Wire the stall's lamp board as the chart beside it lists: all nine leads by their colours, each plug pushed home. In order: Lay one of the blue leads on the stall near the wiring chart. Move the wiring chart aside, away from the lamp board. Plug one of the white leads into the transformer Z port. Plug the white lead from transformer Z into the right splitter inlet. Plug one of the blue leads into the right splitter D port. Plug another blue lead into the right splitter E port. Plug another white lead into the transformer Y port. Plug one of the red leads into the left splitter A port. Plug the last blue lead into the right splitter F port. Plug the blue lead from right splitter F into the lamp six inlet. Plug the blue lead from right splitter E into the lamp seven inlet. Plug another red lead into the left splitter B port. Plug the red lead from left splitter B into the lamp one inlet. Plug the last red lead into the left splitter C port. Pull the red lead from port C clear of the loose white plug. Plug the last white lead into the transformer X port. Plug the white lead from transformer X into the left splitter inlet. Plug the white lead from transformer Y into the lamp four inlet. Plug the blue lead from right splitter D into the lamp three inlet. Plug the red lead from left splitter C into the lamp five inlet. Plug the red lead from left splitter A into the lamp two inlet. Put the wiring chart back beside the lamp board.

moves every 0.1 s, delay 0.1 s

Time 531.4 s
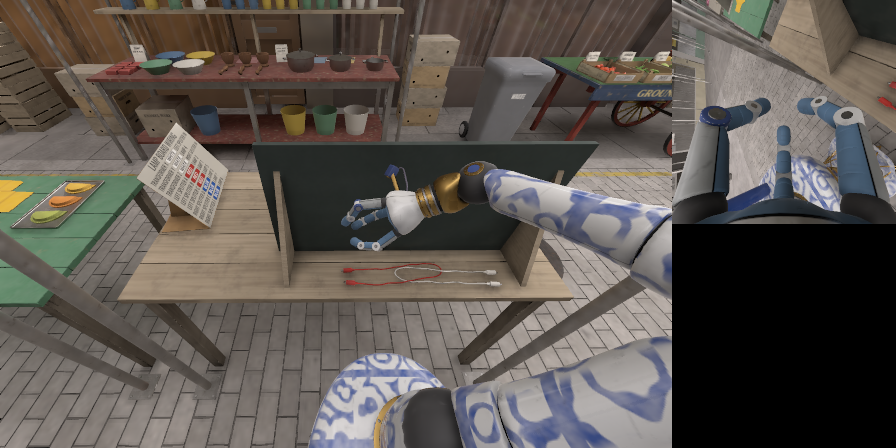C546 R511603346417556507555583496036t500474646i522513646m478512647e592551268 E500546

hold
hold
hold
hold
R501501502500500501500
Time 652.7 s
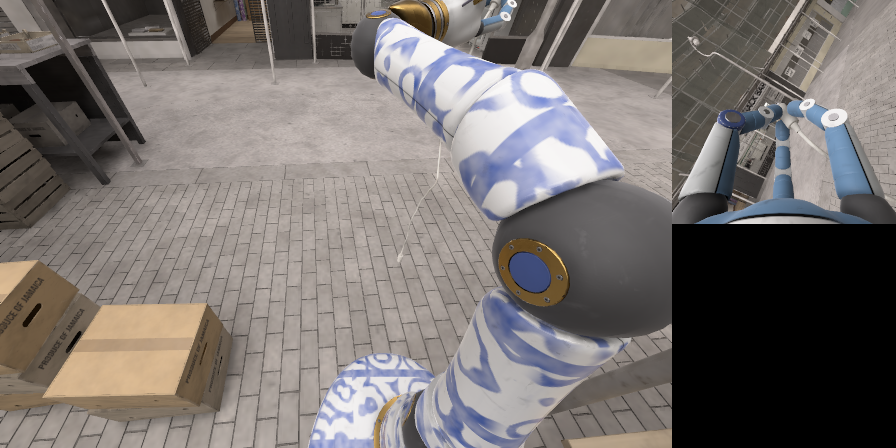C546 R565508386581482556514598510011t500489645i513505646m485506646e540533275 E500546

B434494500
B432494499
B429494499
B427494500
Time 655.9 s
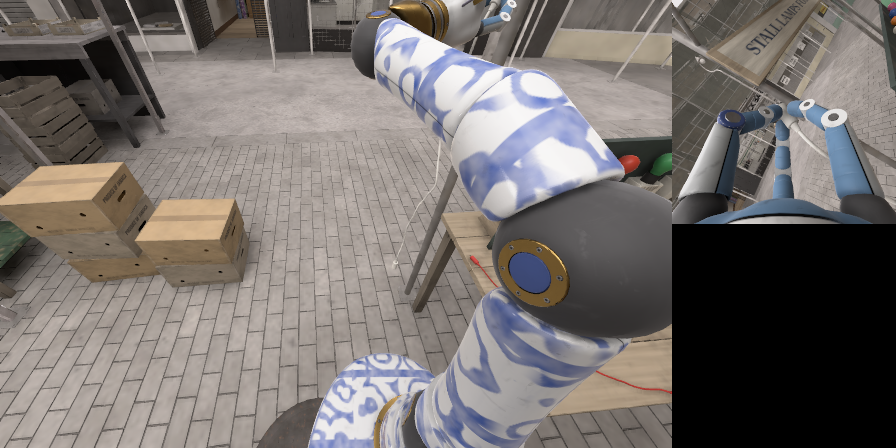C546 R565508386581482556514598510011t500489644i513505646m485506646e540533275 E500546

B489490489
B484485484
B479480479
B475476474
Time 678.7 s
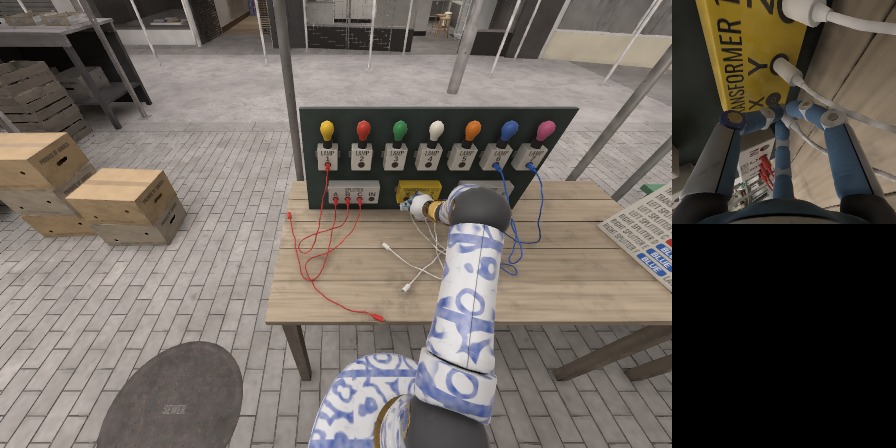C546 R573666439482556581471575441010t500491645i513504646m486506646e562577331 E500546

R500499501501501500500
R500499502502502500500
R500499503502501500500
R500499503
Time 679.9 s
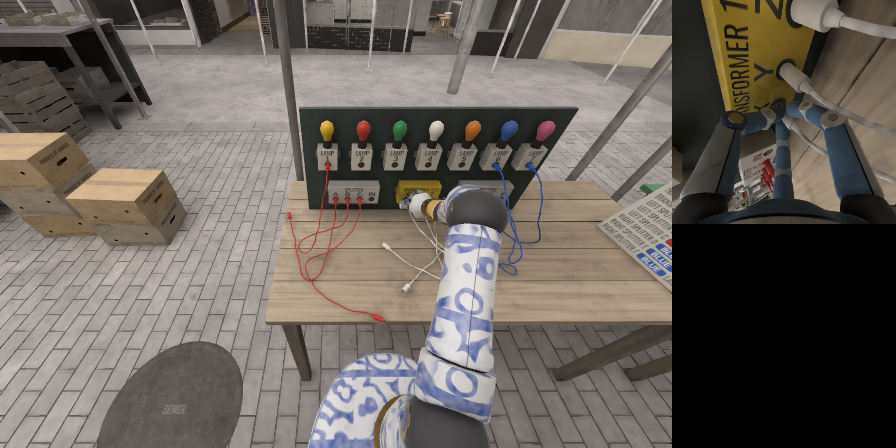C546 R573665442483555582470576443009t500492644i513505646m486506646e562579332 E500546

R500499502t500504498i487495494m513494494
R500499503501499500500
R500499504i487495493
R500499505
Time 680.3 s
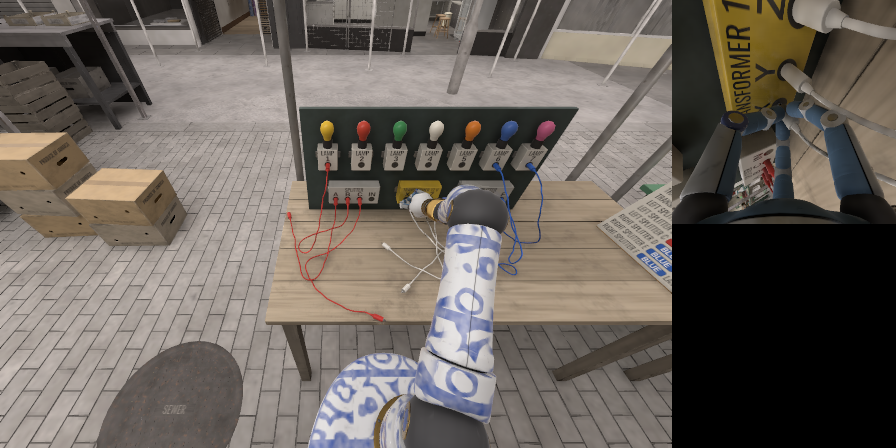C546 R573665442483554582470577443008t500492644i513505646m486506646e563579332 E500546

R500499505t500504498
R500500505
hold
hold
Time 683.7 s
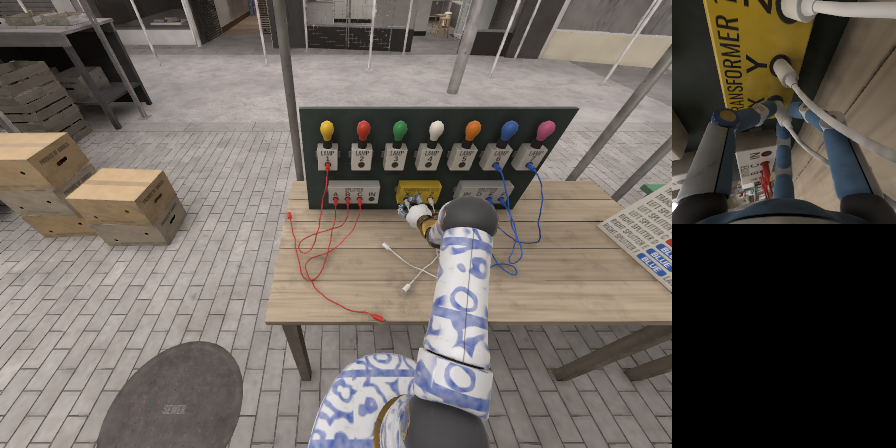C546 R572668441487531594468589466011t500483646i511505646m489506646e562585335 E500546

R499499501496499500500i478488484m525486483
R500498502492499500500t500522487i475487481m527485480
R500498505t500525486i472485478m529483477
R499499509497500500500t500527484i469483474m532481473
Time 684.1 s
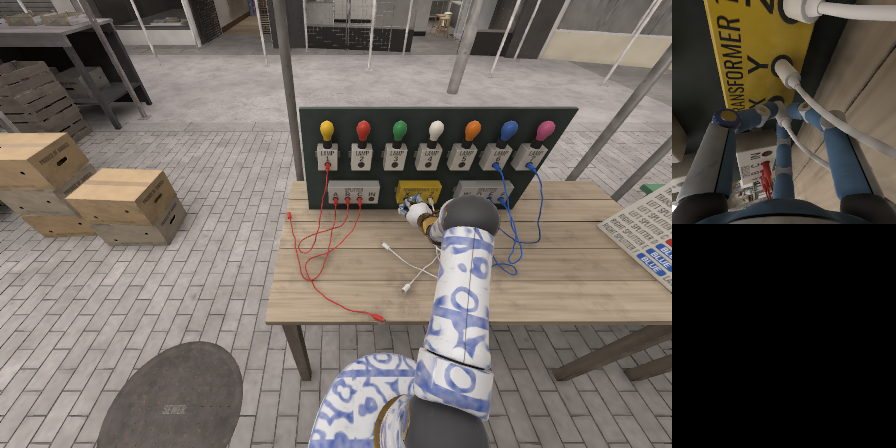C546 R572667441486537592469586461010t500484645i511505646m490506646e562583334 E500546

R499500512t500526484
R499501514
R499501513499500500500
R499501509498500500500
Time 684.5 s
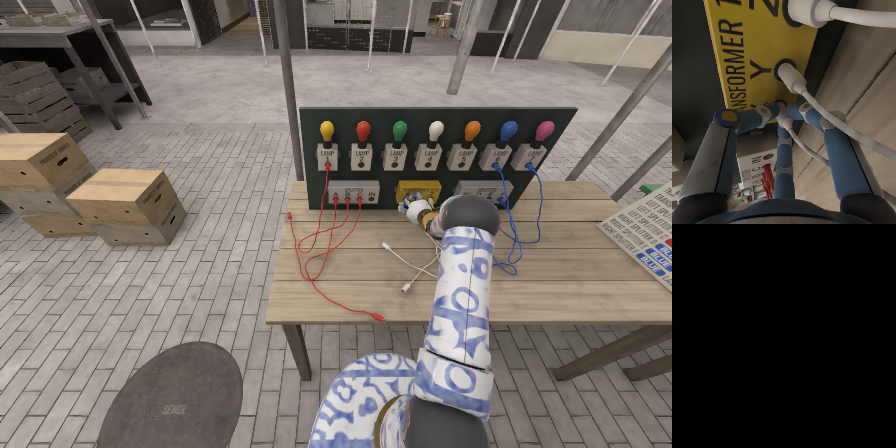C546 R572667444486538591469586459010t500486644i510507645m490508646e562584335 E500546

R499501504499500500500
R499502500501500500500
R499502499
hold
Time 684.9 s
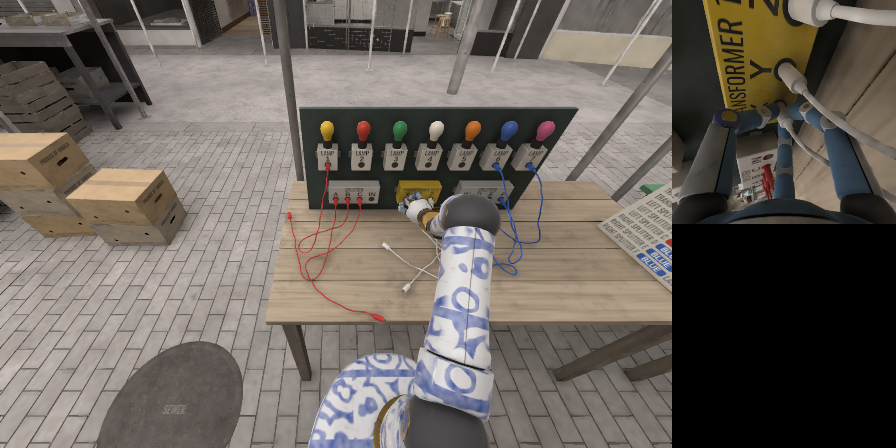C546 R572667443486538591469586459010t500485645i510506646m490507646e562583334 E500546

hold
Rt500519489i476486482m526485481
Rt500507497i491495495m510494495
Rt500499500i501500500m499500500
Rt500499500i501501500m499501500
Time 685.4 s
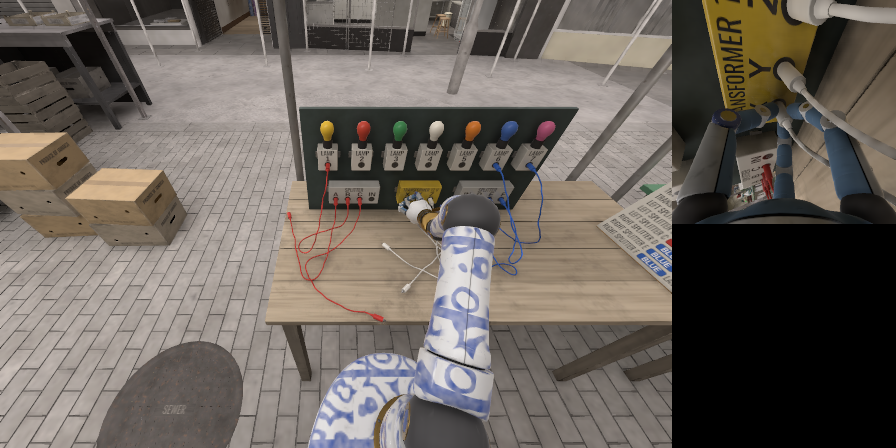C546 R572667443486538591469586459012t500484645i512506646m489507647e562583335 E500546

Rt500499500i501501500m499501500
Rt500499500i501501500m499501500
Rt500495500i506504500m494503500
Rt500490500i508505500m491505499
Rt500489501m492504500
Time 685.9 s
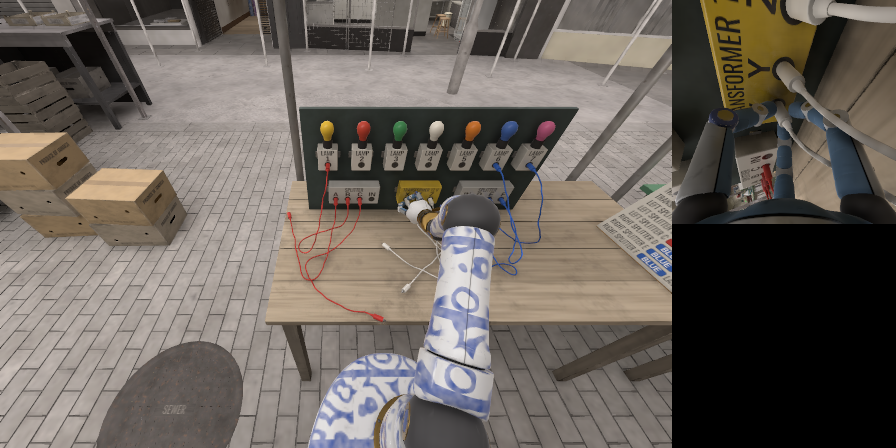C546 R572668443486539591469586459021t500480646i515509646m485509646e562584334 E500546

R500499500t500495501i505503500
R500498500
R502495495
R503490488t500499501m499500500
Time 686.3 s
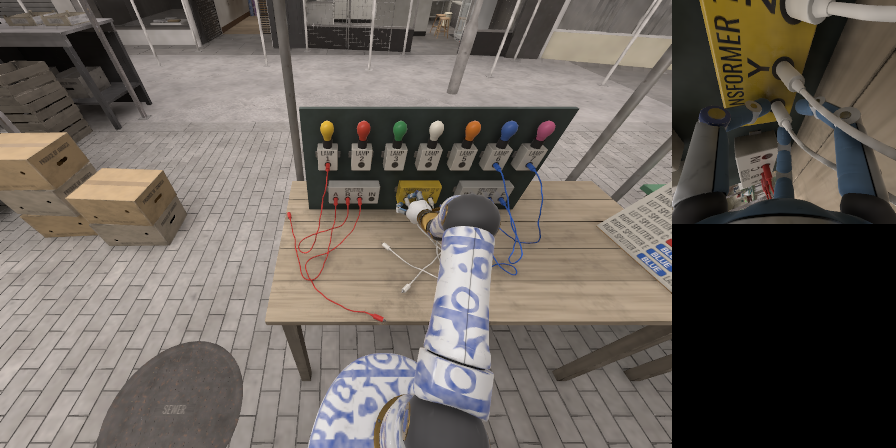C546 R572667442486539591469586459035t500473646i521512646m479513646e562583334 E500546

R506482477
R509475468t500501500
R511472463
R511473464500499500500
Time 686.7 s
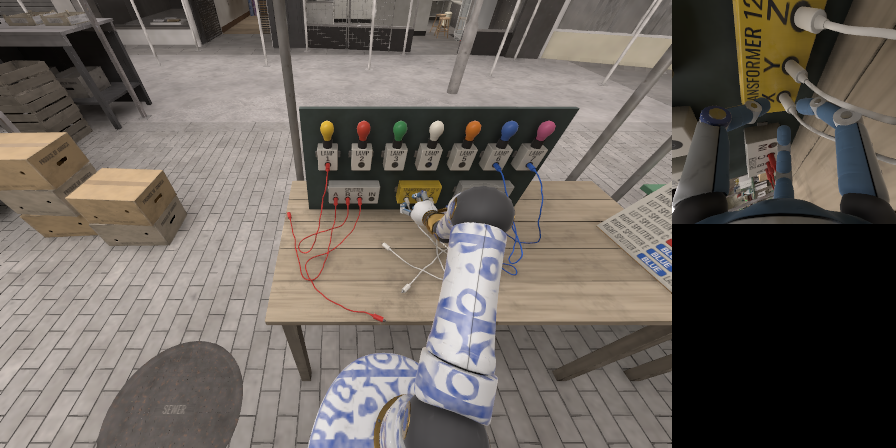C546 R575658430487538591468586459035t500474646i522513646m478513646e563570327 E500546

R506483477
hold
R500500500
hold
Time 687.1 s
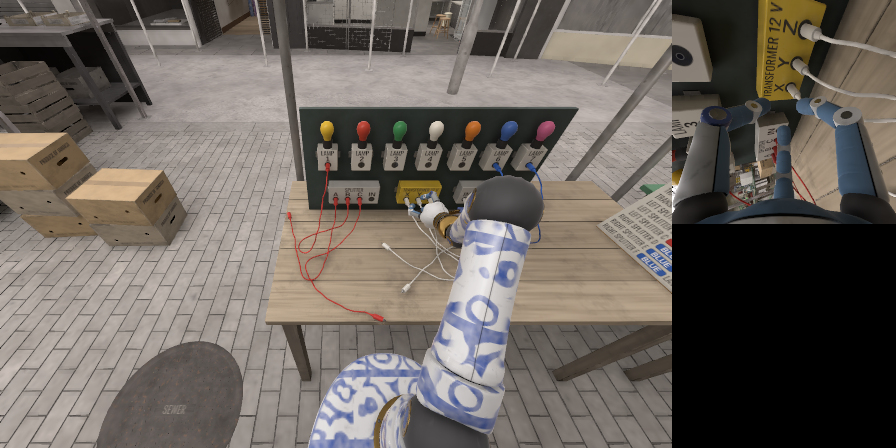C546 R577654424486538591469586459035t500474646i522513646m478513646e564565323 E500546

hold
hold
R500497500
R498485498
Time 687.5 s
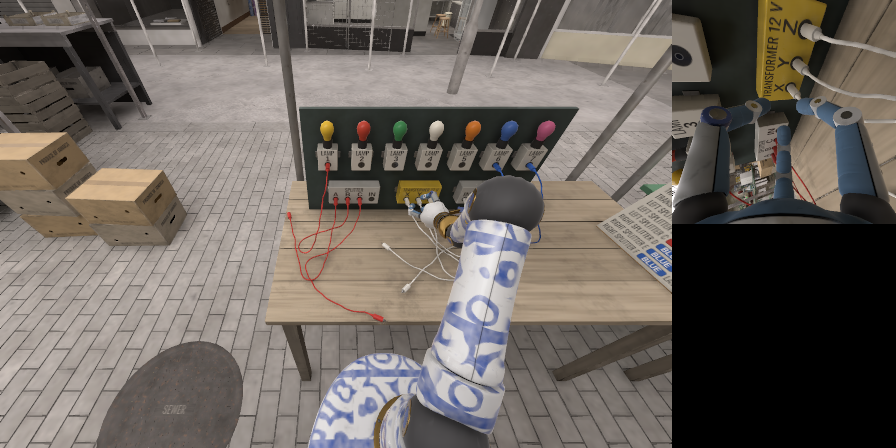C546 R577653424486538591469586459035t500474646i522513646m478513646e564565323 E500546

R496466495500500501500
R494449490
R494442487
R493448486
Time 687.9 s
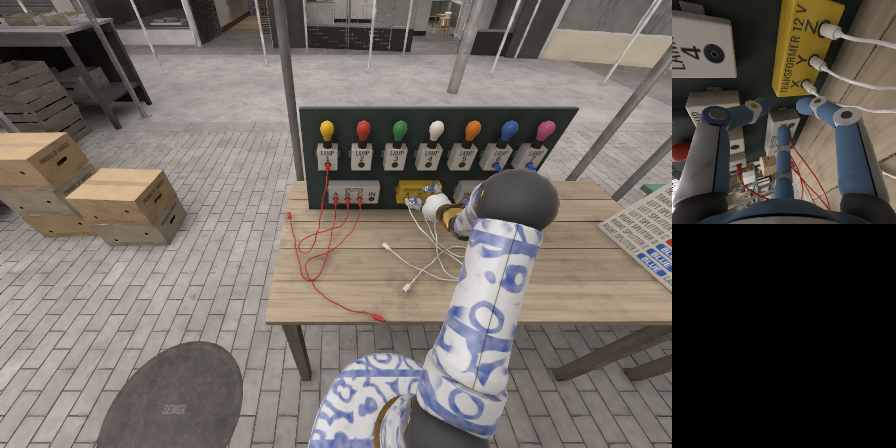C546 R575638421486538591468586459035t500474646i522513646m478512646e560553312 E500546

R495465490500500499500
R498483495
hold
hold
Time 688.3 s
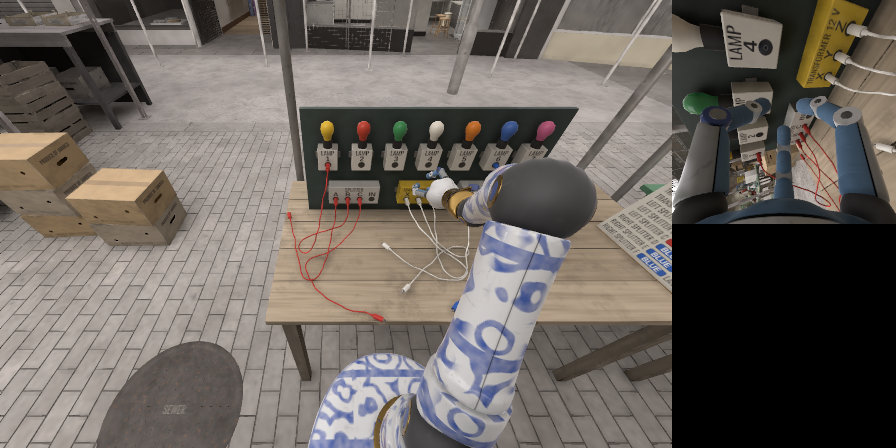C546 R574625418486538591469586460035t500474646i522513646m478512646e558547306 E500546

hold
R500500500499499500500
R500504499498498497500
R500510497497496492500
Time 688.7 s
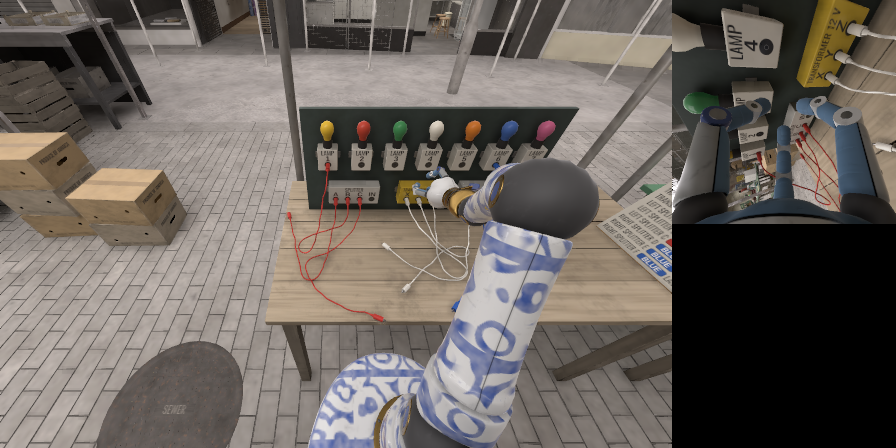C546 R574626417486539591471586458035t500474646i522513646m478512646e558547306 E500546

R500519493495493485500
R501527490492490478500e500503503
R503535486489486471500e500504504
R507540482487481464500e499504506
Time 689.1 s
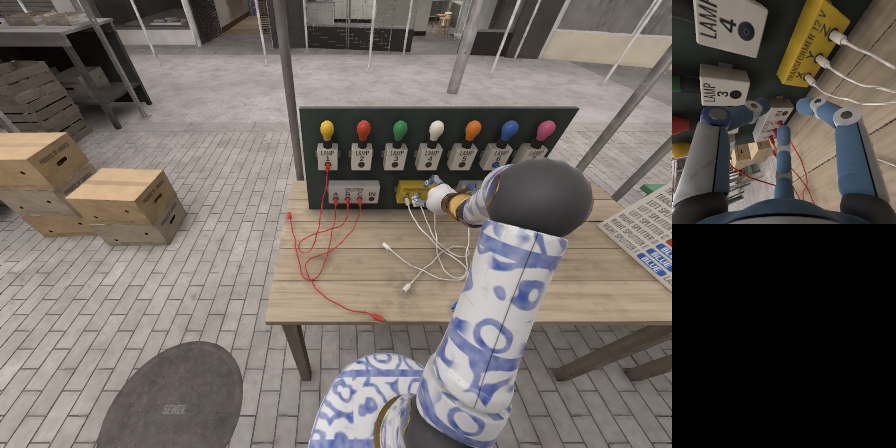C546 R574637413487553584503585447035t500474646i522513646m478512646e558548307 E500546

R512544478485476458500e498505509
R519546474483471453500e497506510
R527544472481466448500e496507510
R535539471479460443500
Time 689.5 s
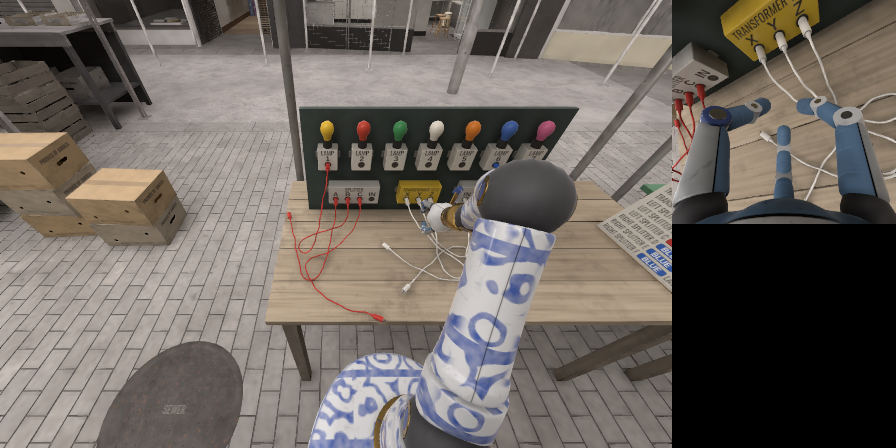C546 R583656403500575566572545448035t500474646i522513646m478512646e557551311 E500546

R542532473478455440500
R547522478476450437500
R550510485474446435500
R548497496472443433500
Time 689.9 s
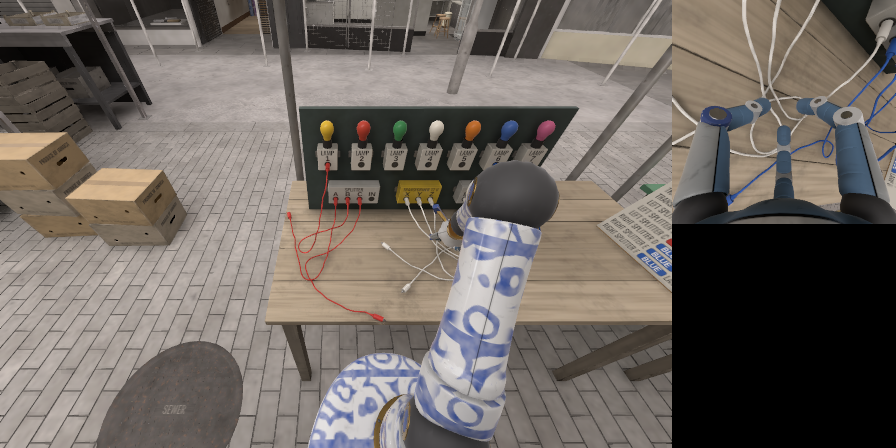C546 R603665394533580550589456512035t500474646i522513646m478512646e556554315 E500546

R542487508470441431500e483512517
R531478521470440430500e485513517
R519474529470440429500e486514516
R505476533470441429500e487516517
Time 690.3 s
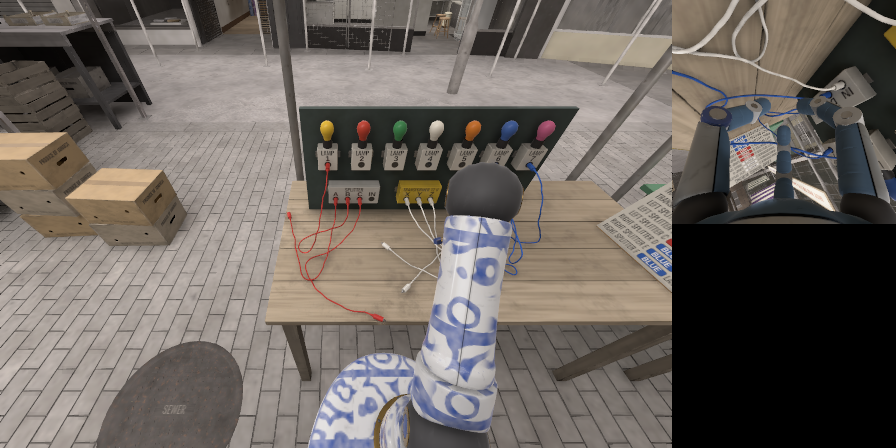C546 R617657401557556560480438576035t500474646i522513646m478512646e550559322 E500546

R492483532471443429500e488518517
R480492528474444431500e490519517
R468502522476444435500e490521517
R457511514480445439500e490521516
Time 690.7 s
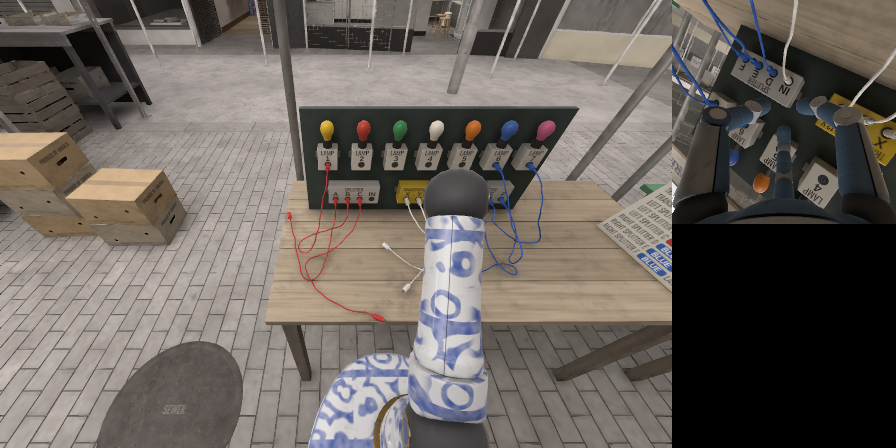C546 R607652414535533588410539521035t500474646i522513646m478512646e546567329 E500546

R449518506484446444500e491520514
R445524496487447451500e491520513
R445527487490449458500e492518511
R448529478493452465500e493517510
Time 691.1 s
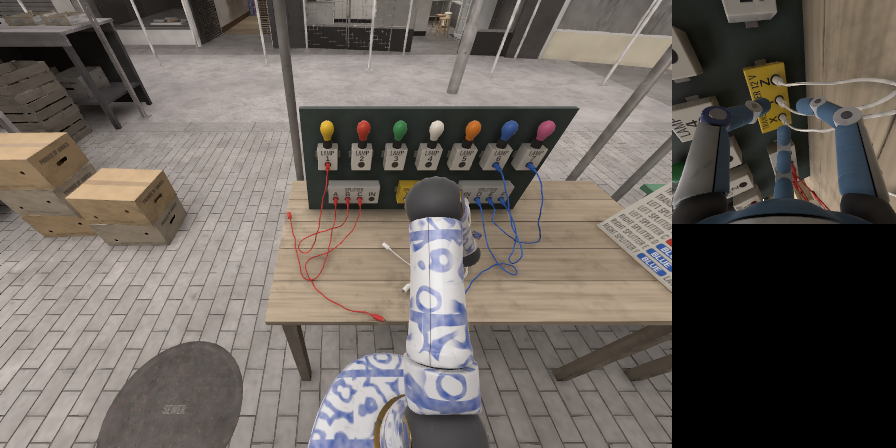C546 R583663412491540591465585460035t500474646i522513646m478512646e541575334 E500546

R454527472495456471500e494517509
R460524469496460477500e494514507
R467520469497465483500
R474516472498471488500
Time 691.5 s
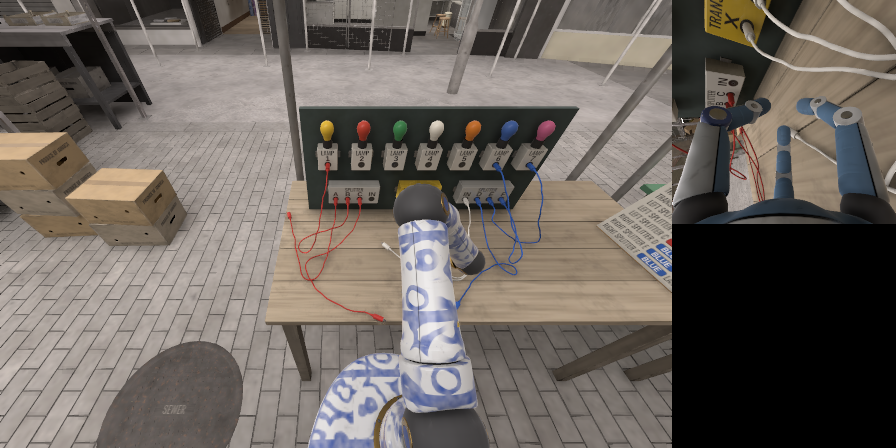C546 R567672401463551578513586450035t500474646i522513646m478512646e538580337 E500546

R481512476499477491500
R486508482499483494500
R492505488499490497500
hold
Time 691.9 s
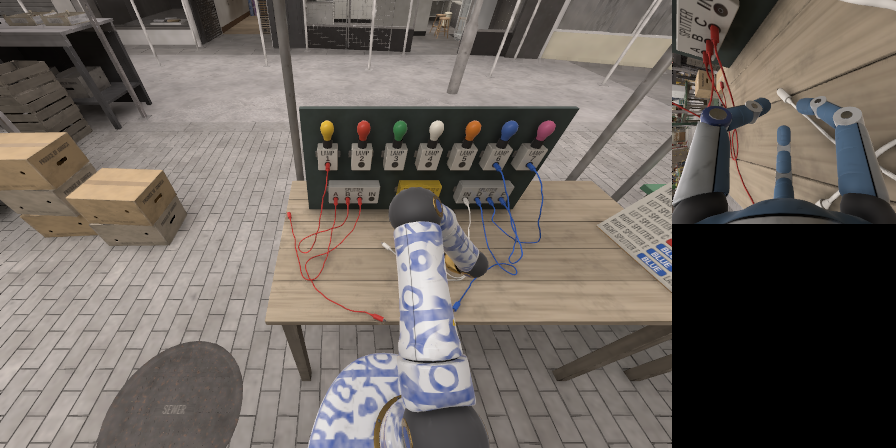C546 R561676392450556566534583455035t500474646i522513646m478512646e537582338 E500546

hold
hold
R489506511500498500500
R479512523500496500500
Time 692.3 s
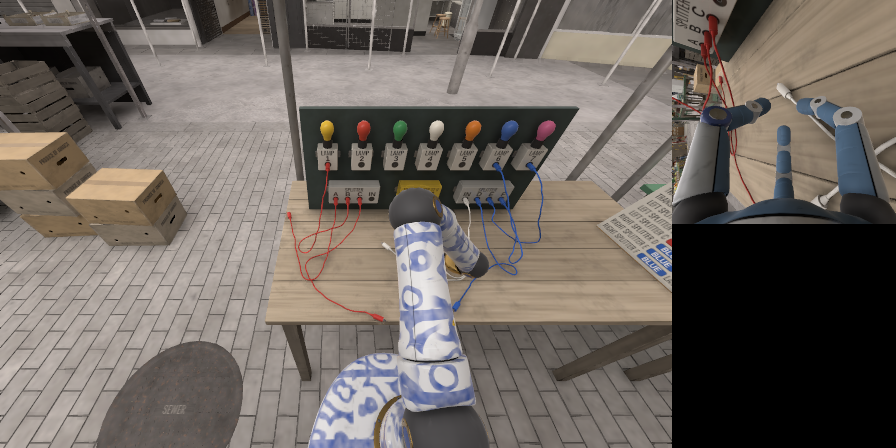C546 R559677394449556565535583456035t500474646i522513646m478512646e537583338 E500546

R474516529500496500500
R478515527500497500500
R486509517
R494503506
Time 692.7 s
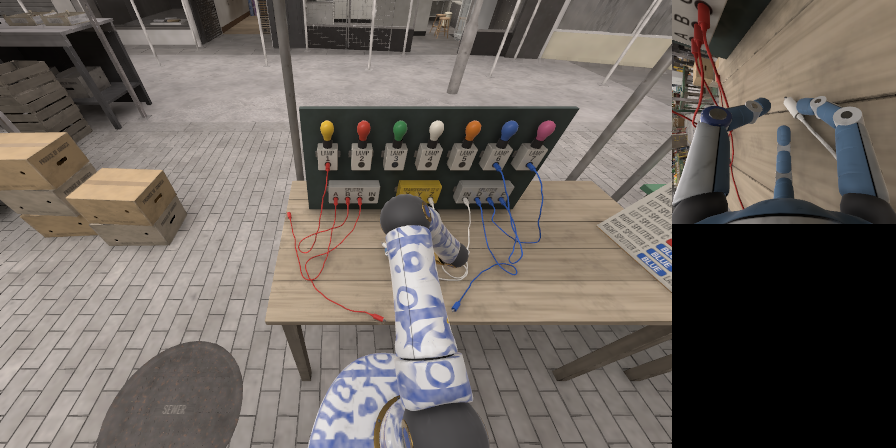C546 R550683404446556562537583458035t500474646i522513646m478512646e534589340 E500546

hold
hold
R500503502
R500507503
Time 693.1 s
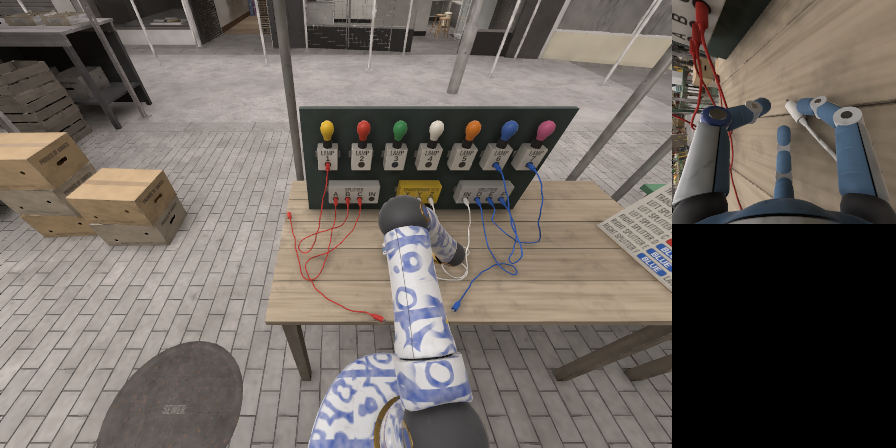C546 R550683404446556563537583458035t500474646i522513646m478512646e534589340 E500546

R500510502
R500511501
R500511500
R500510499i501501501
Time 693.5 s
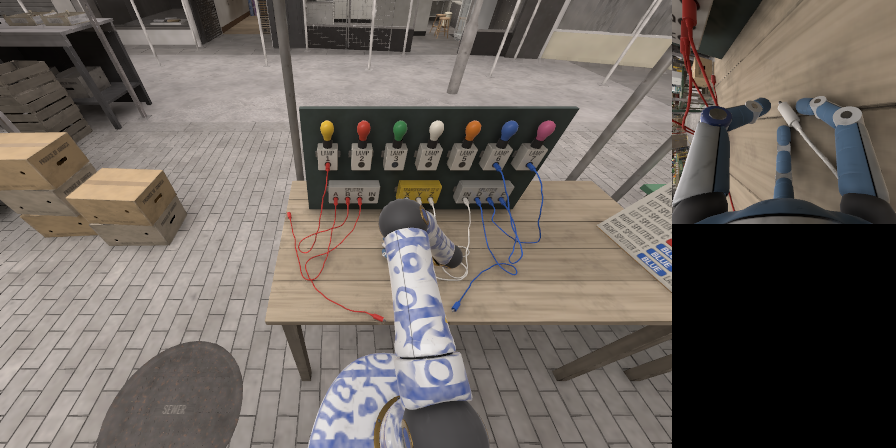C546 R550687405446556563537583458033t500474646i521510645m478510646e534593341 E500546

R499509500m500503501
Rt500505500i497503502m504503501
hold
Rt500505500i496504501m505504501
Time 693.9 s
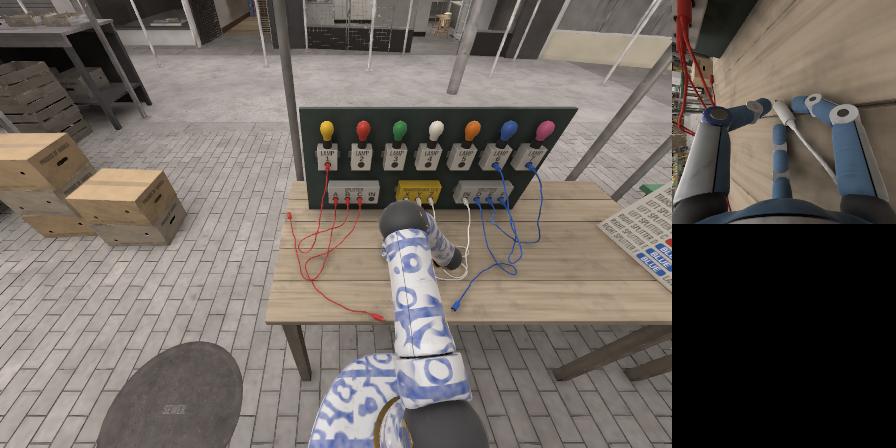C546 R550688405446556563537583458025t500478646i519504645m480505645e535593342 E500546

Rt500505500i495504501m505504501
R499504500t500505500
Rt500505500i495504501m505504501
Rt500505500i495504501m505504501
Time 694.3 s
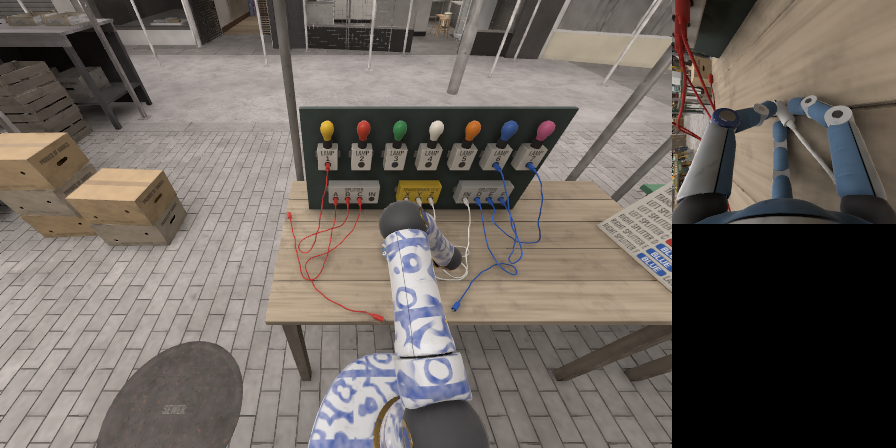C546 R550688405446556563537583458017t500484647i516503645m484503645e535594342 E500546

Rt500505500i495504501m505504501
Rt500499500i495503501m505503501
Rt500502499i497504500m503504500
Rt500505497i494502498m506502498
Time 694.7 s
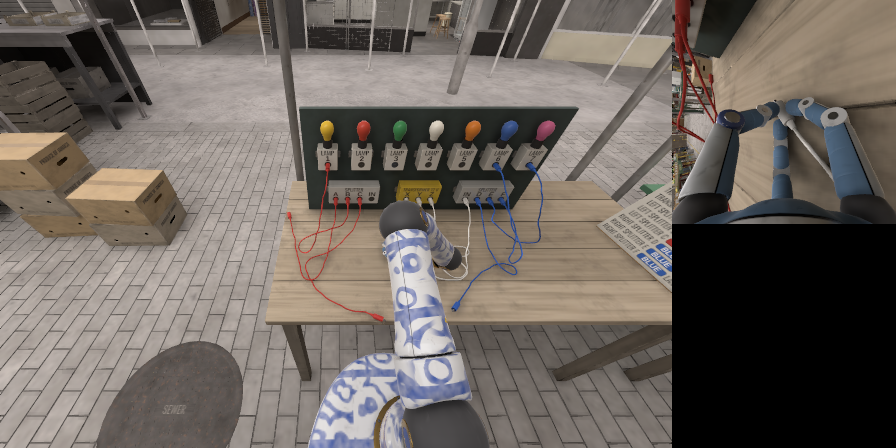C546 R550688405446556563537583458013t500485647i514502646m485503646e535594342 E500546

hold
R499499501t500505498
R499491500
R500479500t500503499i495501498
R500467500i494499498m506499498e493479493
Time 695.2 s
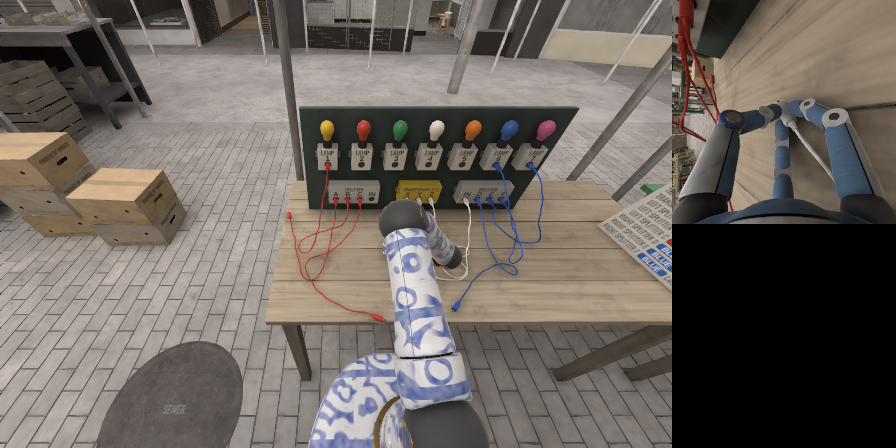C546 R550684404446556563537583457011t500489645i514505646m486505646e534590340 E500546

R500461501
R500459501
R500459501i494498497
R500459500
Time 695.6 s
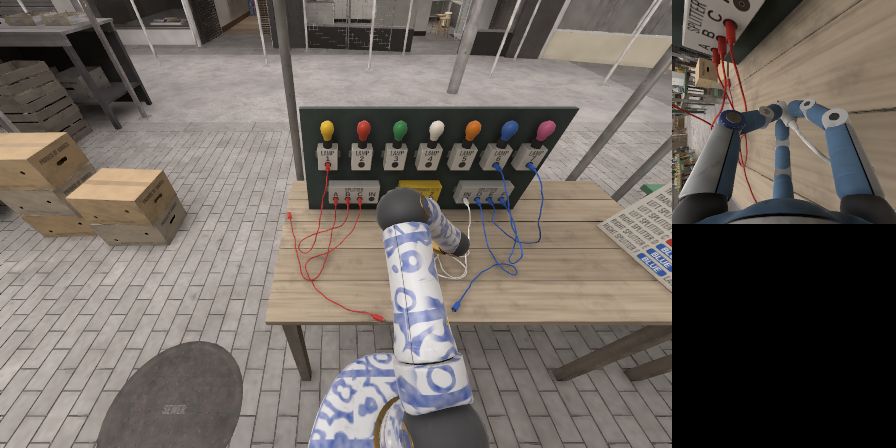C546 R550666405446556563537583457011t500489645i514505646m486505646e531579336 E500546

R500468500m506498497
R500484500
hold
R500500500
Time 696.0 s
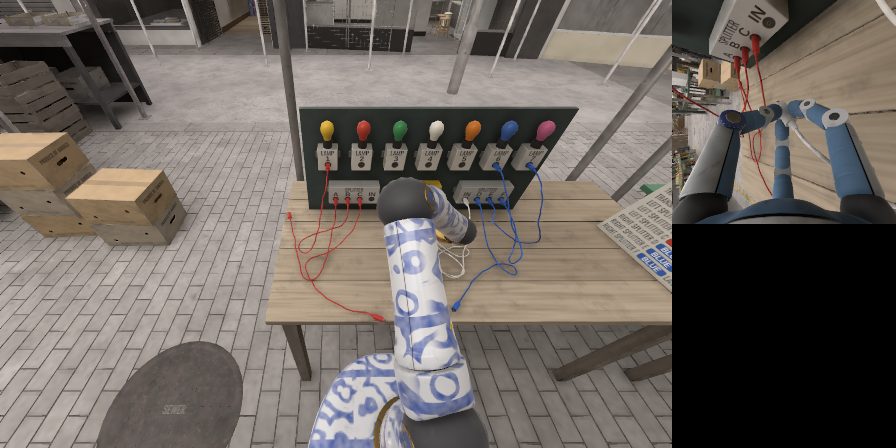C546 R550660405446556563537583457011t500489645i514505646m486505646e530573333 E500546

hold
R502511498
R504532496
R505548495e508533517
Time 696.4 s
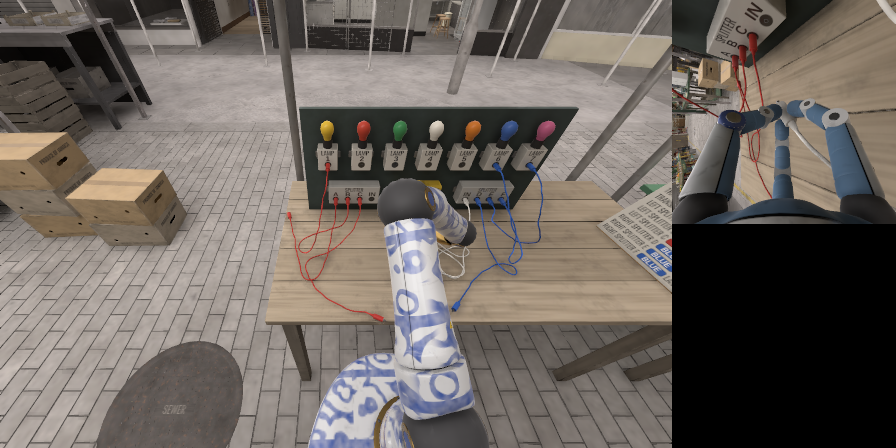C546 R551665404446556563537583457011t500489645i514505646m486505646e532577335 E500546

R506553494e509539518
R505545495
R503532497
R500520498
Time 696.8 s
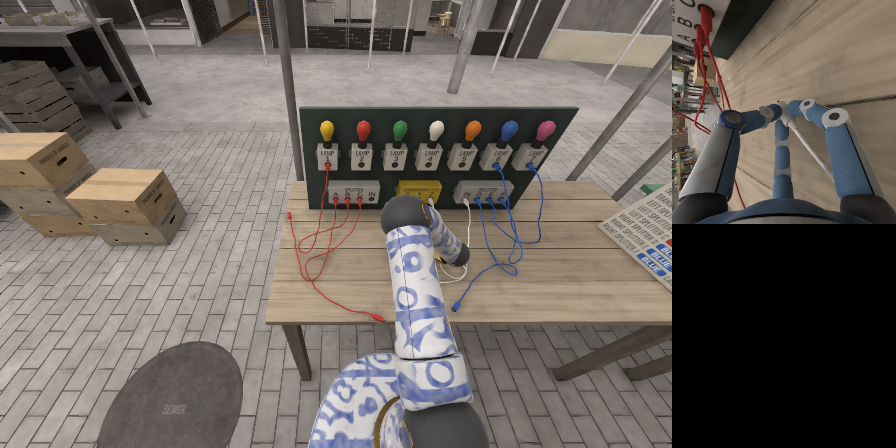C546 R552685402446556563537583458011t500489645i514505646m486505646e535590341 E500546

R500512499
R500506500i497499499m503499499
Rt500501500i499500500m501500500
Rt500499500i501501500m499501500
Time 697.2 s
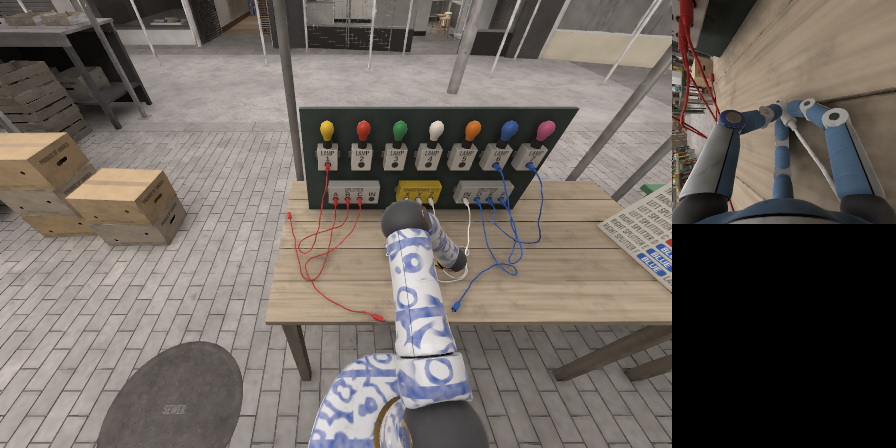C546 R552687402446556563537583458012t500489645i514505646m486505646e535593341 E500546

Rt500498500i501501500m499501500
Rt500497500i502501500m498501500
Rt500496500i502501500m498502500
Rt500490501i507505500m493505500
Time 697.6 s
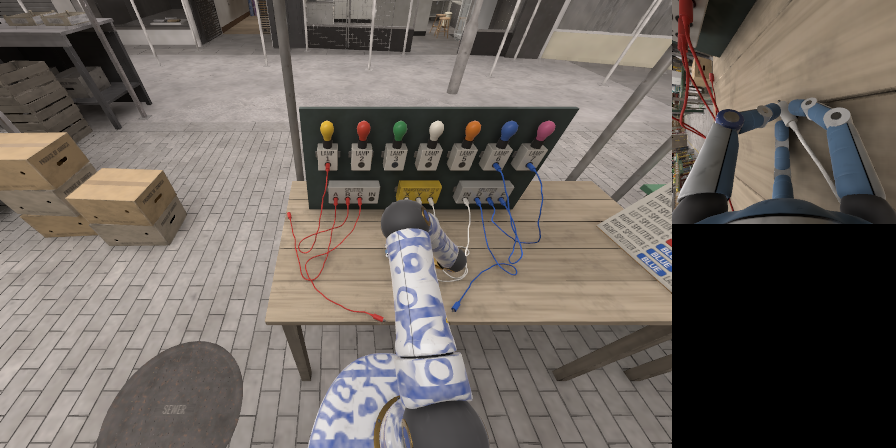C546 R552687402446556563537583458017t500486645i516506646m483506646e535593341 E500546

Rt500489501i506506500m494506500
hold
Ri503505501m498504501
Rm498504501
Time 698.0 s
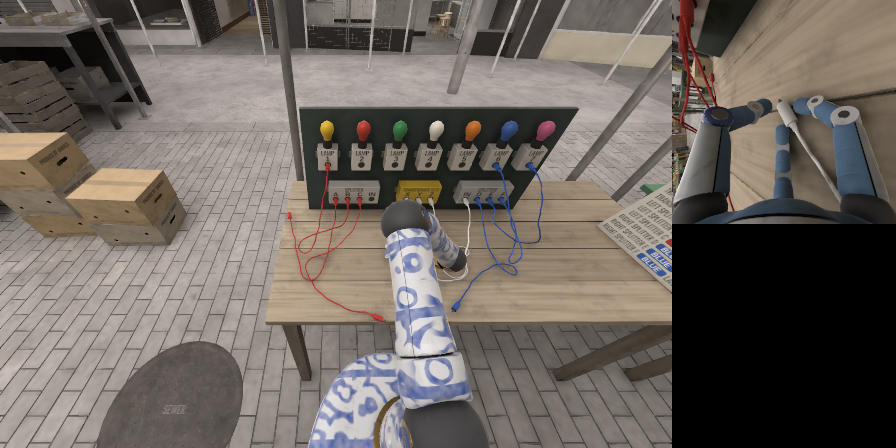C546 R552687402446556563537583458032t500475646i521510646m479510646e535593341 E500546

Rt500499500i503505501m498505501
Ri503506501
R500499499m497505501
Ri503506502m497505502
R500499500i503506502m497505502
hold
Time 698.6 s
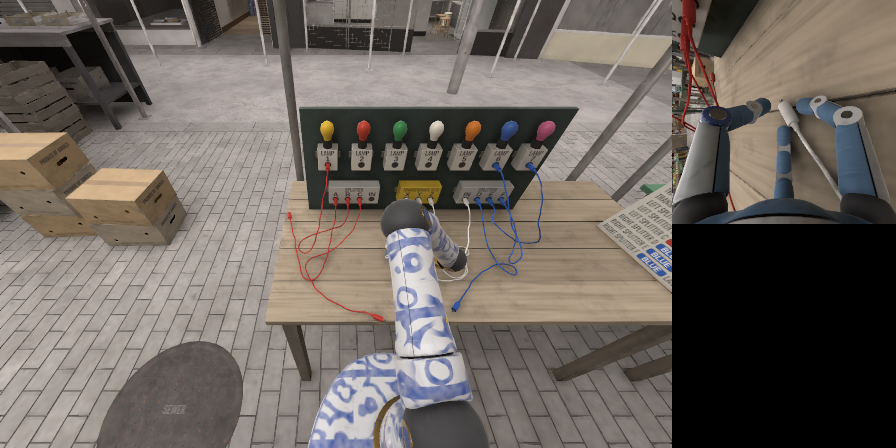C546 R552686402446556563537583458036t500474646i522513646m478513647e535592341 E500546

R500501500
hold
R499501500500504500500
R496501499500510500500
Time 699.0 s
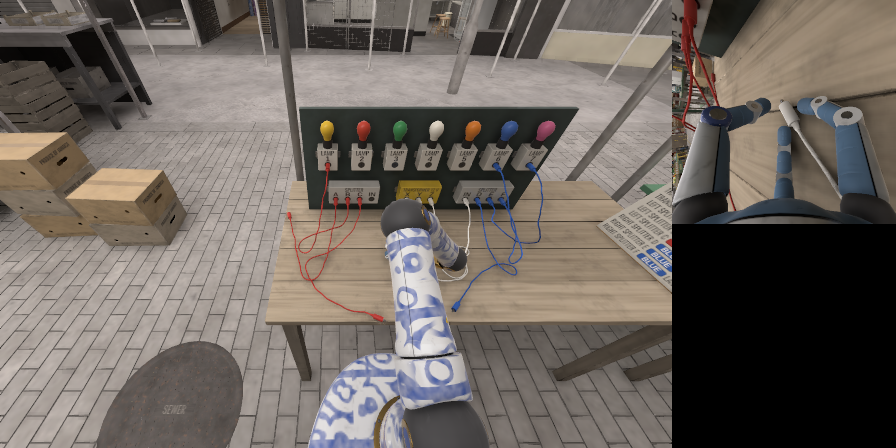C546 R552686402447556564536583457036t500474646i522513647m477514647e535592341 E500546

R495504499500511500500
R496510499m499502500
R498512499
R498510500t500505500i494501500m504500501
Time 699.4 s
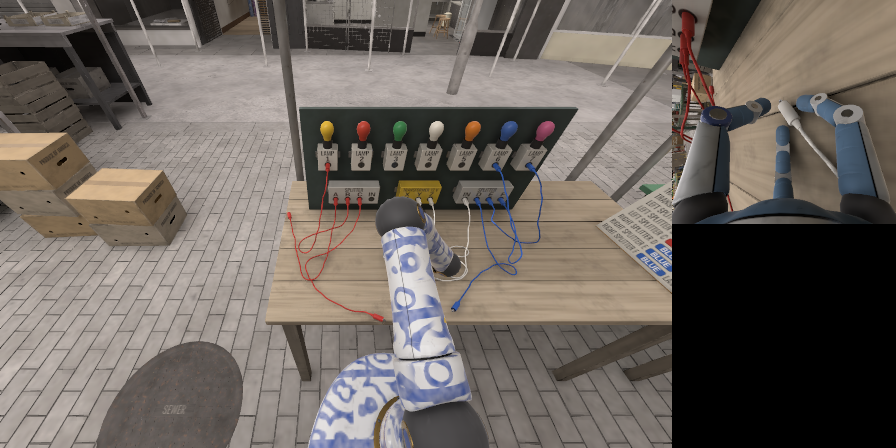C546 R551687402454555569532583455035t500474646i525508646m478509645e532591341 E500546

R498508501
Rt500505500i494504501m504503501
Rt500505500i494504501m505503501
Rt500505500i495504501m505504501
